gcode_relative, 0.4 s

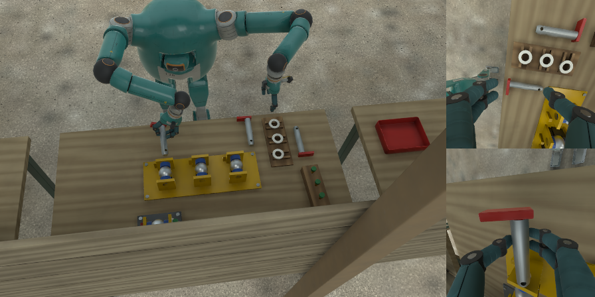R 478 -92 98, 5 -40 -91, -6 91 -40, 21, tips 0 -19 145, 12 18 146, -12 19 146. L 421 371 203, 0 0 -100, 99 10 0, 74, tips 0 46 145, 12 -45 147, -12 -45 147. Base. Camera 1388 30 1558, -48 8 -87, 12 99 2

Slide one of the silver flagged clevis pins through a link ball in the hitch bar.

T1 G91 G1 X-0.6 Y-1.7 Z-19.1 A-0.4 B-0.9 C-1.5 S6.0
T2 G91 G1 X0.0 Y0.0 Z0.0 A0.0 B0.0 C0.0 S74.1
